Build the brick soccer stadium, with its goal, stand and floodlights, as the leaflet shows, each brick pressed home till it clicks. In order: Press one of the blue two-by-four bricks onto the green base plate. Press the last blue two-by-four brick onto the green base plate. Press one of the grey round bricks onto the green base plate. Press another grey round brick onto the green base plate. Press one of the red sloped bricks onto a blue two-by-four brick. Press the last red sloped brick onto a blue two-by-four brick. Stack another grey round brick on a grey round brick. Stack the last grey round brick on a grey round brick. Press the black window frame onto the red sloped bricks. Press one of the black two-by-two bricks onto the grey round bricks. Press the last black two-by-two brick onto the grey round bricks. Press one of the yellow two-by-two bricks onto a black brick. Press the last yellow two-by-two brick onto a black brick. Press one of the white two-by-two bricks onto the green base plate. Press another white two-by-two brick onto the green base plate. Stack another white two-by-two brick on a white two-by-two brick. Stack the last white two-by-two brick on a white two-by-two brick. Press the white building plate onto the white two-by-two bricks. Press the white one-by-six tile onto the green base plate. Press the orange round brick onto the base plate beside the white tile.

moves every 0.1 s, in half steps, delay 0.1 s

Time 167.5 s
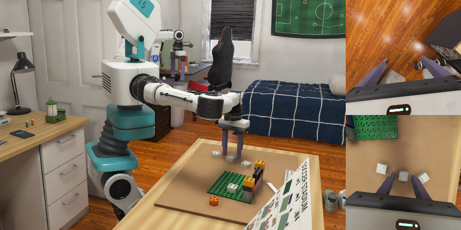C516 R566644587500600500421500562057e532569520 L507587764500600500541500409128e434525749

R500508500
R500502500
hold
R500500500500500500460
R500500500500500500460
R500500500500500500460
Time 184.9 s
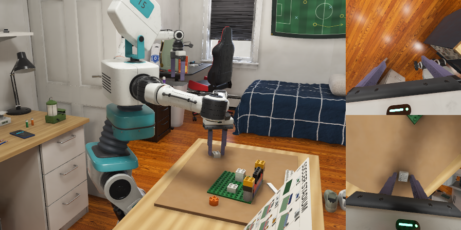C516 R551646598500600500401499486048e536571525 L507587764500600500541500409128e434525749

R500500500501500498460
R500500500500500500460
R500500500500500500469
hold
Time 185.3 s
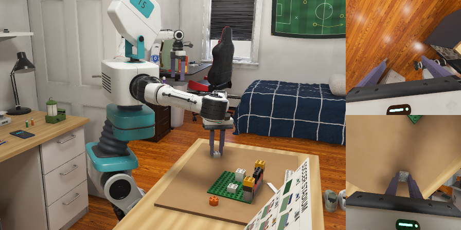C516 R551646598500600500401500486030e536571525 L507587764500600500541500409128e434525749

hold
hold
R500488500
R499476496
R501464473500506500500
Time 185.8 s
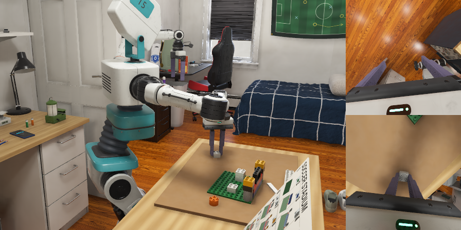C516 R551645598500600500401500486030e536571524 L507587764500600500541500409128e434525749

R503460446500514500500
R504468418500520500500
R506478400499522502500
R507486392499524502500
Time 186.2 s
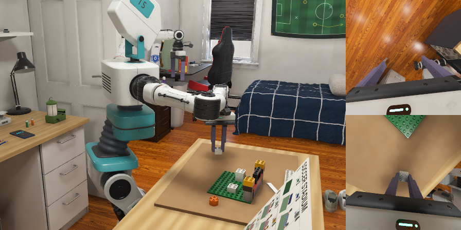C516 R551638587501600500400501495030e527569515 L507587764500600500541500409128e434525749

R506488389498524499500
R505490391498524499500
R505490391497522501500
R508490390499522502500e425502471
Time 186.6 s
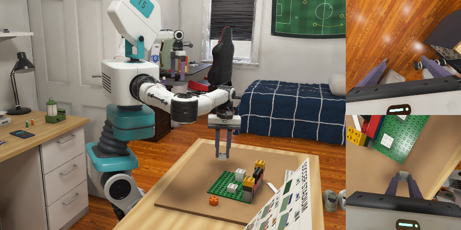C516 R553635563500600501401500513030e507567503 L507587764500600500541500409128e434525749

R508490390500524500500e428504476
R505490391498524499500e436504483
R505490393498522499500e448500490
R506492402498520499500e460502494
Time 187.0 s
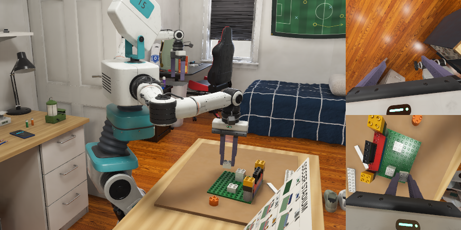C516 R554632539500600501405500530030e491567498 L507587764500600500541500409128e434525748

R505496415498518499500
R504504429498516499500
R505510444498514499500
R503518469
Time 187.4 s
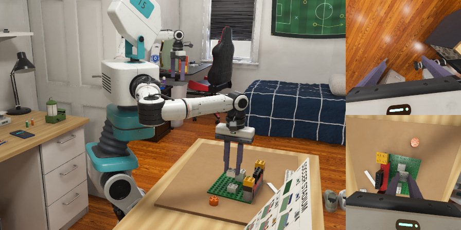C516 R555632520500600501410500543030e483567497 L507587764500600500541500409128e434525749

R502520490
R500516500
R499510502
hold
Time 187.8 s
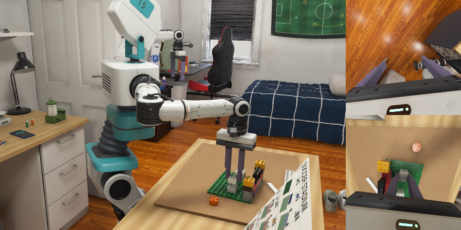C516 R555635516500600500411500546030e483567497 L507587764500600500541500409128e434525748

hold
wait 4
R500506500
R502510501
R502510501
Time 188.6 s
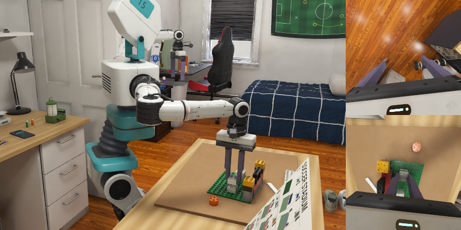C516 R555636516500600500411500546030e483567497 L507587764500600500541500409128e434525748

R500508500
R500508500
R500508500
R500508500
